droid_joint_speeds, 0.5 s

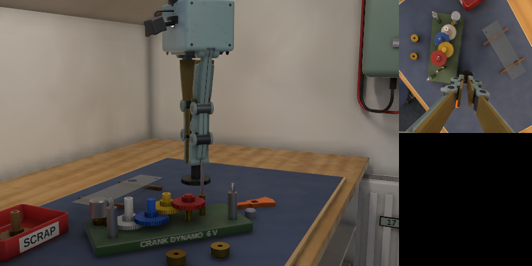R joints 14 51 84 0 44 117, 900 -223 112, 1 0 -100, 75 -66 1, 10. Torso joints 153. Camera 570 426 259, 44 -88 -16, -89 -45 0

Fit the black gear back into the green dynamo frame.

[-0.09, -0.22, 0.19, 0.00, 0.03, 0.09, 1.00, 0.000]
